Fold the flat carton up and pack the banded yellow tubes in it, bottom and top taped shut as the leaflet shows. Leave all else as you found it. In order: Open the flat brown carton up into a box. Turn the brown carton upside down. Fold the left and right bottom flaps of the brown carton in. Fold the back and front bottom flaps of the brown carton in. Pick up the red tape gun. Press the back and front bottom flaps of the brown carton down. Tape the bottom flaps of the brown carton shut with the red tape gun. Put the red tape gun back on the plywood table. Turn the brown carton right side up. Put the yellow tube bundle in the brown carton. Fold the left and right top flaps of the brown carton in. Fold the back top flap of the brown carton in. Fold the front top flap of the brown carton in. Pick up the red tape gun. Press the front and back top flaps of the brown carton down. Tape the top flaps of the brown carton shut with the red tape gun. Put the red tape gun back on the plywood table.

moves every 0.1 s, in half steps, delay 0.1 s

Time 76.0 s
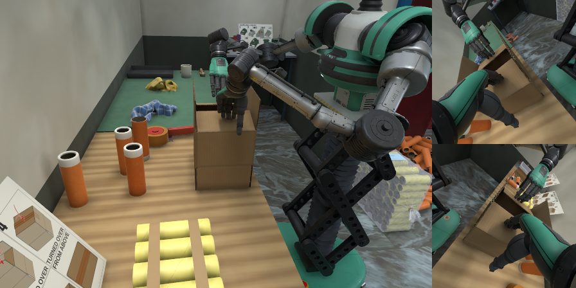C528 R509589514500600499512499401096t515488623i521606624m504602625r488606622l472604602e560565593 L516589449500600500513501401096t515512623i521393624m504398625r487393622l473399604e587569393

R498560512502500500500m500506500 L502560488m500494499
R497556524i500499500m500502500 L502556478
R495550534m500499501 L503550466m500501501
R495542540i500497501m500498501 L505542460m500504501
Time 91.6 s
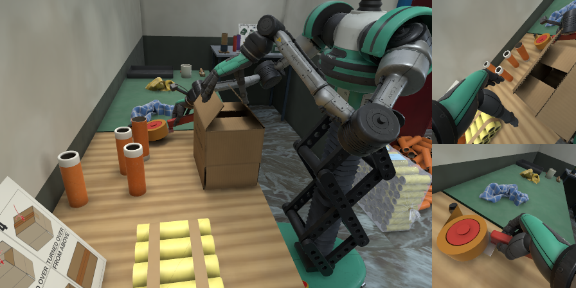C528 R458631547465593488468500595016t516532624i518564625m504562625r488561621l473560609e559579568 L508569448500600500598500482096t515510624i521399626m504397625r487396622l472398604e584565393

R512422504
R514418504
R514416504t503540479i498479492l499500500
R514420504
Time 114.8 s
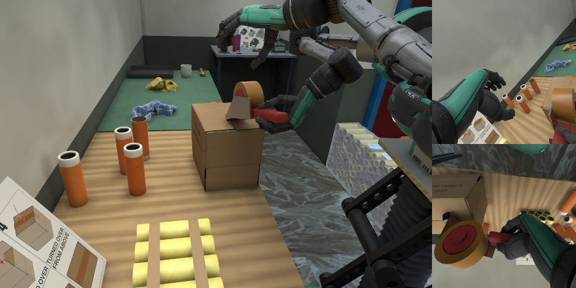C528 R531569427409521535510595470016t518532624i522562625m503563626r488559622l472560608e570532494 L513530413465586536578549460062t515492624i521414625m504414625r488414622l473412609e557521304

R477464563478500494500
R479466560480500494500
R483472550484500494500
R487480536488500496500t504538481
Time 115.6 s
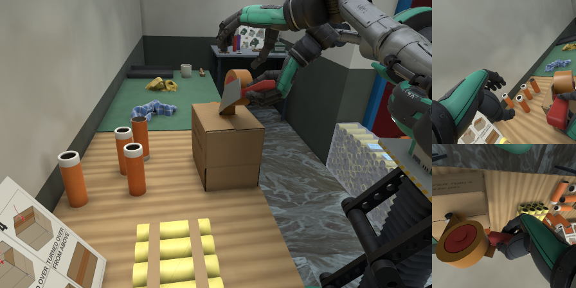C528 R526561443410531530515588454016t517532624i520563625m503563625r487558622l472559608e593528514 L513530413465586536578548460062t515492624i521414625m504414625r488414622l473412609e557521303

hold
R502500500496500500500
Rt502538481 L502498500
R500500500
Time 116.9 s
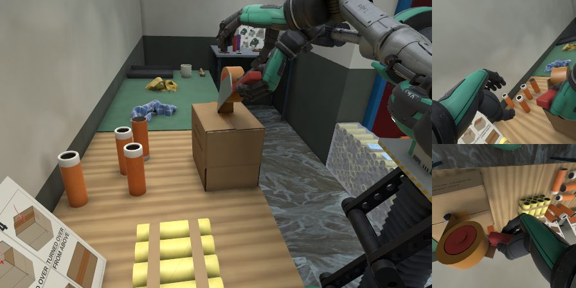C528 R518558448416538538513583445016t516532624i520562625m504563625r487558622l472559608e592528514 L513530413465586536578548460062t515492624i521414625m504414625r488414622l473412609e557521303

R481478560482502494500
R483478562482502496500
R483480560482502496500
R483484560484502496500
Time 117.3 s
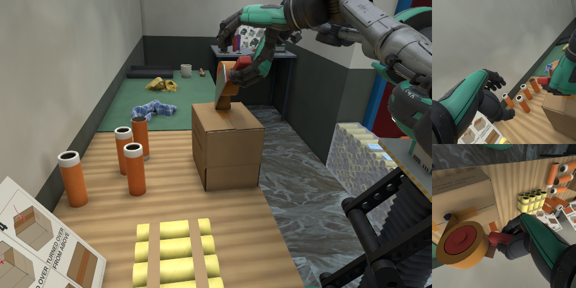C528 R515554460417545535514575436016t516532624i520562625m504563625r487558622l472559608e601527518 L514530413465586536578548460062t515492624i521414625m504414625r488414622l473412609e557521303

R483486562486500496500
R485486562488500496500
R489488550488500496500
R491492536t500538481m500488495l503497499
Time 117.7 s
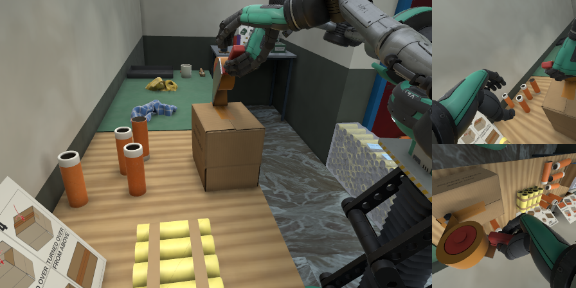C528 R512551473419549531516569430016t516532624i520562625m504563625r487558622l472559608e609527521 L513530413465586536578548460062t515492624i521414625m504414625r488414622l473412609e557521303

R494496520494500498500
hold
Rl502498500
hold
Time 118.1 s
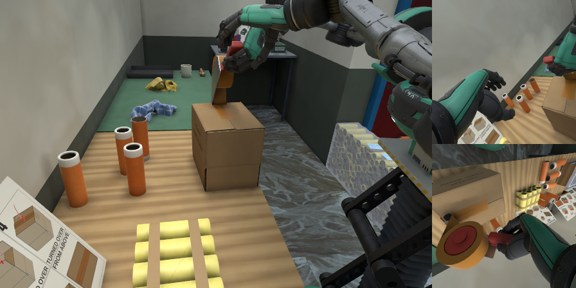C528 R511550476419551529516567428016t515532624i520562625m503563625r487558622l473560608e612527521 L513530413465586536578548460062t515492624i521414625m504414625r488414622l473412609e557521303

hold
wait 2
R500502498
hold
hold
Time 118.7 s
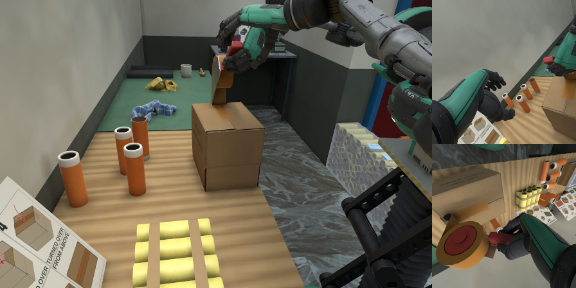C528 R511550476419551529516567428016t515532624i520562625m503563625r487559622l472560609e611527521 L514530413465586536578548460062t515492624i521414625m504414625r488414622l473412609e557521303

hold
R498502494496502498500
R498504482496504498500
R503510458500504498500
R511516434506502500500i501483494r501495497l501497499
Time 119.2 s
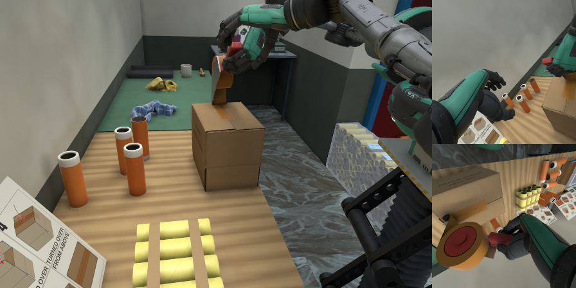C528 R511550475419551530515567427016t515531624i520561625m503563625r487559622l472560609e610527521 L514530413465586536578548460062t515492624i521414625m504414625r488414622l473412609e557521303

R516522418510500502500
R518526414514500502500i500485494r501493497
R518528416516500504500
R518530420518500504500t503540480r501494498e433500465
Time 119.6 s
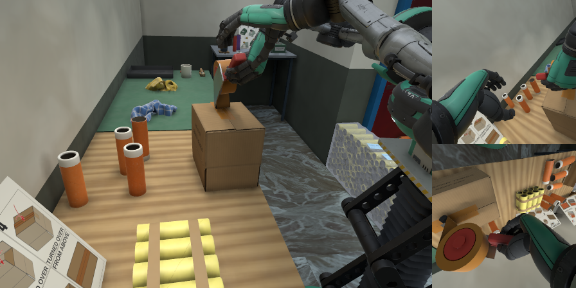C528 R513554460419547535514574434016t514530624i522560624m504563625r488559621l472560609e601528518 L514530413465586536578548460062t515492624i521414625m504414625r488414622l473412609e557521303

R518532424518500504500e433498461
R518532424518500504500
R516536424518498504500
R516538426518498504500
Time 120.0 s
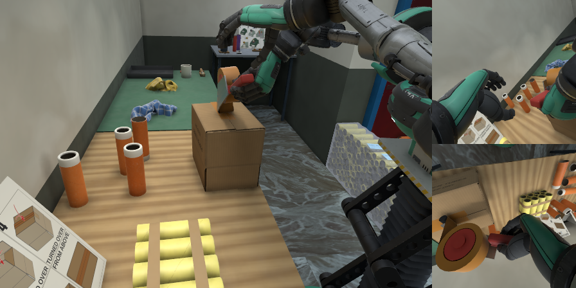C528 R517560444418538543511584446017t513530624i521560624m504563625r488559622l472560609e586529509 L513530413465586536578548460062t515492624i521414625m504414625r488414622l473412609e557521303

R516540428518500504500
R516540428518500504500
R516540430518500504500 L498500506
R515540436516500504500t505541480i500487495m501489495 L494500514
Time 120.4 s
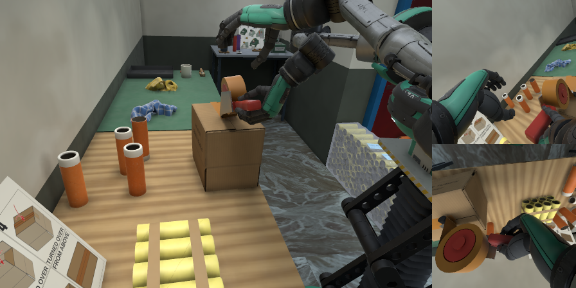C528 R520568429416527548508592461017t513530624i521560624m504563625r488559622l472561609e570531494 L513530413465586536578548460062t515492624i521414625m504414625r488414622l473412609e557521303

R513536446514500502500 L487502530
R511534454512498502500 L479504546
R509532460510498502500 L475506561
R509530462510500502500e481508442 L471508563
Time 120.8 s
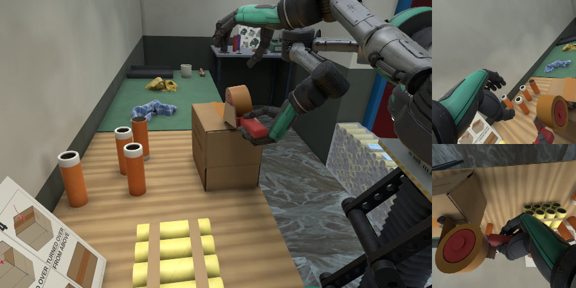C528 R522575417416518551505597475017t513530624i522559624m504563625r488559622l472561609e561534478 L511530419465587536578548460063t515492624i521414625m504414625r488414622l473412609e554521309

R509530460508500502500e483496438 L471506563
R509530460508500502500e485488440 L473506559
R507524468506500502500t506541480i498489496 L479502548
R506518478 L485504534
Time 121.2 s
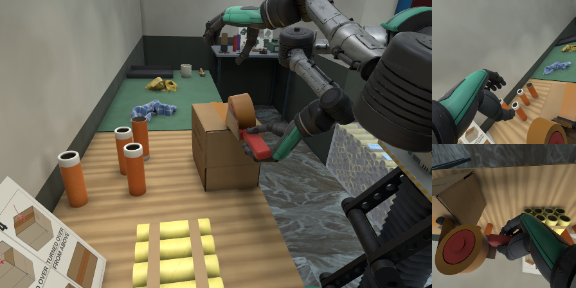C528 R524581409416510553502599485017t513529624i522559624m504563625r488559622l473561609e557534465 L505532432465587536578548460063t515492624i521414625m504414625r488414622l473412609e550521321

R504508488496498498500 L492502518
hold
hold
Rt508542480m500490496 L500500500
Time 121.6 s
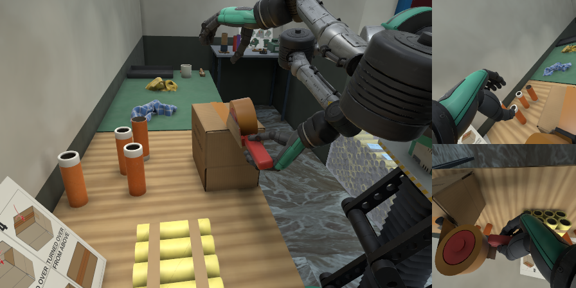C528 R525584406415508552502599489017t513529624i520559624m504562625r488559622l472561609e556534460 L503532437465587536578548460063t515492624i521414625m504414625r488414622l473412609e549521326

R500502500 L498500502500502500500
R500510500498500500500 L498508510498510494500e500494502
R500522500504498500500 L498520522494520486500r500501500l500501500
R502534502510498502500 L499534536490530478500
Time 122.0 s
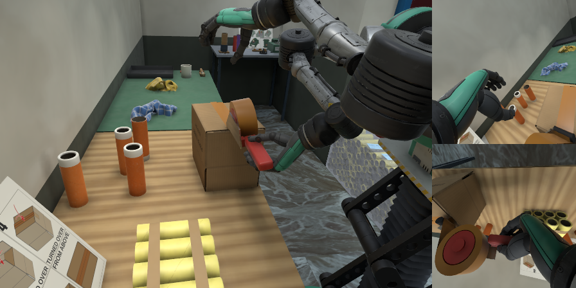C528 R525585406415506553502600491017t513529624i520559624m504562625r488559622l472561609e556535460 L503534438469588536577546456063t515492624i521414625m504414625r488414622l473412609e549521326

R502542502514498504500 L497540548485538472500
R502546502516496504500 L495546552485542470500
R502546502516496504500t509542479r501495498l500495499 L497546554485544468500t500499500i500501500
R504548504516496504500 L497546556485544468500m500501500
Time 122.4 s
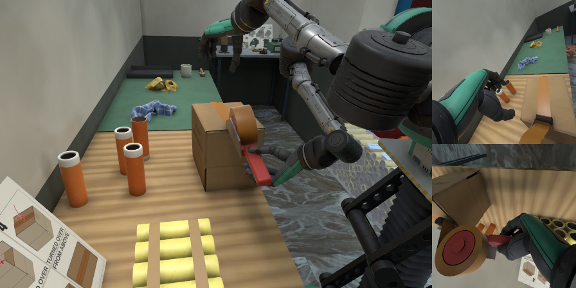C528 R525593406414495551498600506017t513529624i520559624m504562625r488559622l472561609e556538454 L504543447497595532569525432062t515492624i521414625m504414625r488414622l473413609e547522335

R504546502516496504500 L499546556487544470500
R504542502514496502500 L501550552489538474500e514508608
R504536502510496500500e510534486 L503550546490534478500e527492611
R502530502506498500500e510538496 L509556540492524484500r500501500e528492589
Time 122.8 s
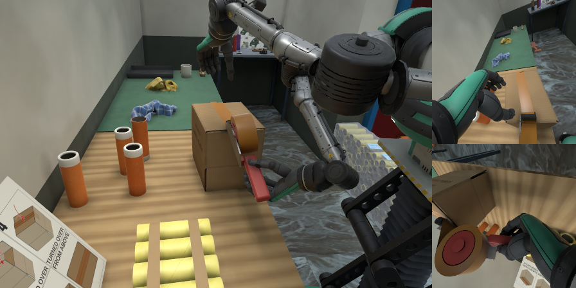C528 R526601406413484547494597522017t513529624i520559624m504562625r488559622l472561609e557543447 L505553458524595519549505413061t515491624i521415625m504415625r488414622l473413609e549526356

R502524502502498500500t510543479i500490497r500495498l500495499e508534500 L519572536496512492500e517506550
R502518500500498500500e506526502 L523586531e506522516
R500512500498498498500i500491497e508522504 L525590529i500501500l499501500e500534504
R500514500498500498500t510543479l500494499e506518502 L525590529t500499500m500501500e504540508
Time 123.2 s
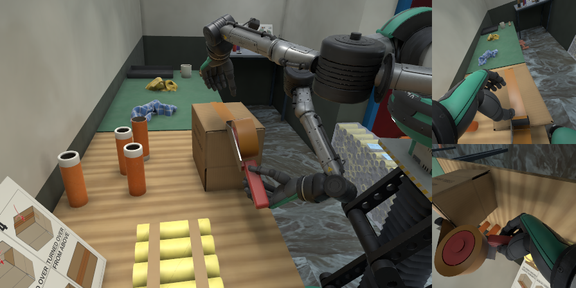C528 R526605407413479545492595530017t513528624i521558624m504562625r488559621l472561609e559550445 L510568465531594514541500409061t515491624i521415625m504415625r488415622l473413609e553527369

R498514502498500498500 L525586527e506542512
R500516502498500498500 L518574522e508536512
R500518500500500500500t511543478l500496499 L508558512t500501500i500499500m500499500l500499500e508528508
R500520500502500500500 L500544502m500499500
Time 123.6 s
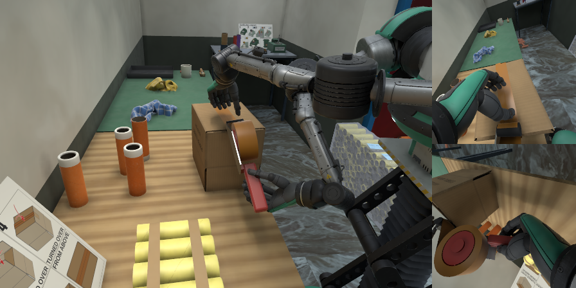C528 R526608407414476544492593535017t513528624i521558624m504562625r488559621l472560609e560553444 L514585470531594514541500409060t515491624i521416625m504416625r488415622l472414609e554535371

R502522498502500498500e504506482 L500534498
R506522496504498494500l500495499e503502476 L500524496t500501500i500499500m500499500r500498500
R508520492508498492500e503500472 L502520494l500499500
R508520490508500492500e505502472 L502520492
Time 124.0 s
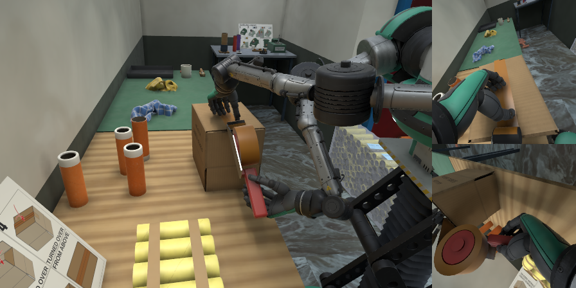C528 R527611406413472541491590543017t514529624i521559624m504562625r488559621l472560609e561554439 L514590470530594515541502409062t515492624i521415625m504415625r489415621l472413609e555538371

R504516492506500492500t510543478i499490496e505506472 L502520490r498499501
R502514494504500494500e506504480 L500518490
R502514492500500494500i499487495m500490496l501497499e506508486 L500518492
R502514494e506516494 Lr497502502
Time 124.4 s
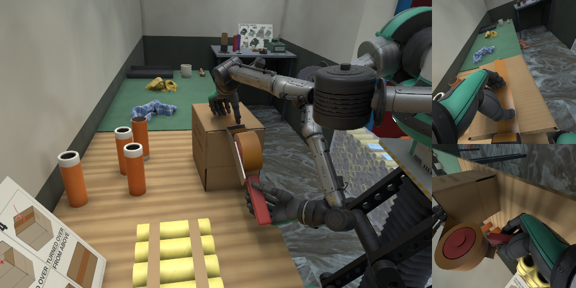C528 R529615404412471538494586551017t516530624i521561625m504563625r488558621l471559609e563555433 L515590469529594516541503409063t515492624i521415625m504413625r490412621l472412609e554538368

R500516500496500496500e506520502 Lm499502500
R496518504e506520506 L500518494r496503502
R494518508t507540480i499484494r501495498l503497499e506520506 Lr496505502
R494520508e508522506
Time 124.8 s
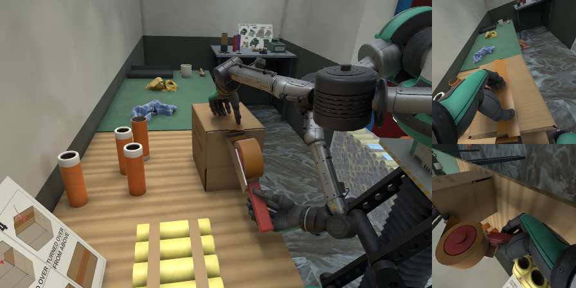C528 R529619402412473538496586551016t517532624i521562625m503563625r488558621l471558608e565559432 L515590468529594516541503409062t515492624i521415625m504414625r489409621l472412609e553538368

R494520508e508524506 Lr495507501
R494520508494500500500e508524506 Lr495507501
R494522508e508524506 Lr495508501
R492520508e508522504 Lr496509501
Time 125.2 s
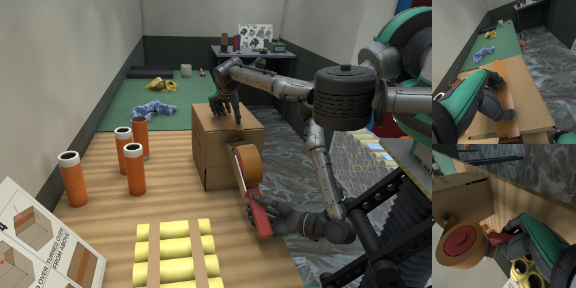C528 R530623402412473539496586550016t516531624i520562625m503563625r488559621l472559608e567564432 L515590468529594517541504409062t515492624i521415625m503414625r488410621l472412609e553538367

R492520508e508520504
R494518508496500498500e508520506 L500520494r497510501
R494514508t506540480l503496499e506516508
R494508508e504512506 Lr497511501
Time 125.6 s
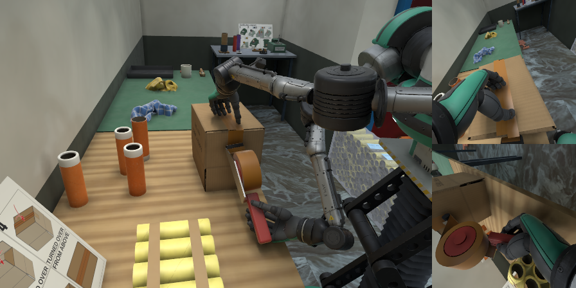C528 R530628402412474539496587550016t516531624i520562625m503563625r488559621l472559608e570568432 L515590469528594517541504409062t515492624i521415625m503414625r487410621l472412609e553538367

Re500506506 Lr497512501
hold
Lr497513501
Lr498513500
R492492506494502500500 Lr498514500
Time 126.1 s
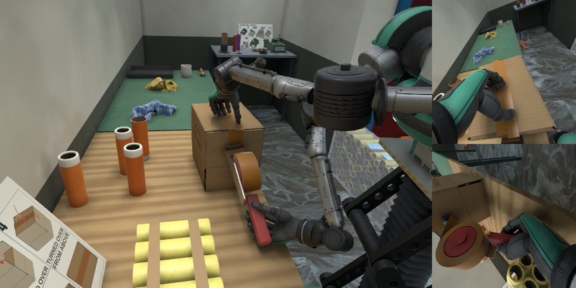C528 R530629402412474539496587550016t516531624i520562625m503563625r488559621l472558608e571570433 L515590469528594517541504409062t515492624i521415625m503414625r487411622l472412609e553538367

R492484504492502500500
R494474504490502500500t506540480l504496499e488498522 Lr498514500
R494466502488502500500e489500530 Lr498515500
R492460504486502502500e485492526
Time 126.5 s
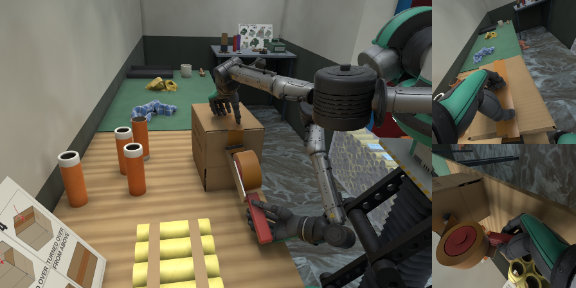C528 R530626401412476540497589546016t516531624i520562625m503563625r488559621l472558608e570569434 L515590469528594517541504409062t515492624i521415625m503414625r487412621l472412609e553538367

R490456502486502502500e476470513
R492456502488502502500e472456505
R492456502488502502500e472452503 Lr499513500
R492456502486502502500e474456505
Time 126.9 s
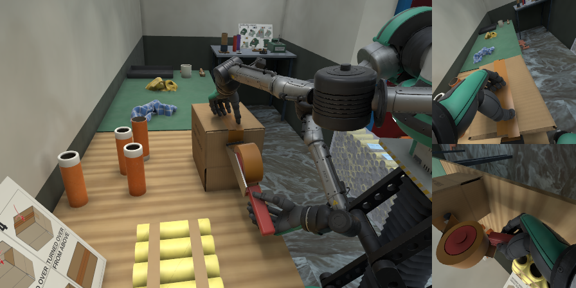C528 R530618399412479543496592539016t516532624i520562625m503563625r488558621l472558608e566565437 L515590468528594517541504409062t515492624i521415625m503414625r487415621l472412609e553538367

R492456504486502500500t504538481i500483494l505497498e476458507 L500520494
R492456504488502500500e480460506 Lr499511501
R490456504488502502500e482460506
R490456504488502502500i500481493m501488495l504500499e484464506 Lr498510501
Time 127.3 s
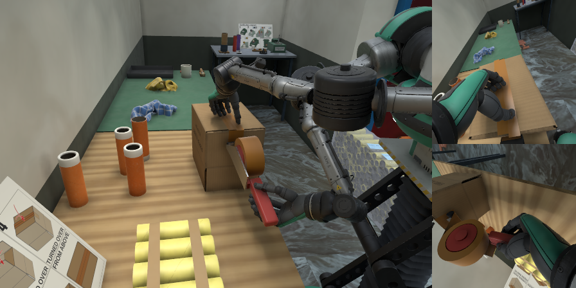C528 R530611398412483545497595530016t517533624i520563625m503563625r488558621l473557607e562556437 L515590468529594516541504409062t515492624i521415625m503414625r488416622l472412609e553538367

R492456502488502502500e486468508 Lr498509501
R492456502490500502500e488468508
R492456502488500500500t500537481r500497499l502501500e488470510 L500518496r498508501
R494454502484500498500i500476491m501488495r500498499l497505502e488472520 L500504496t500502500i500498500m501498500r498505501l501501501
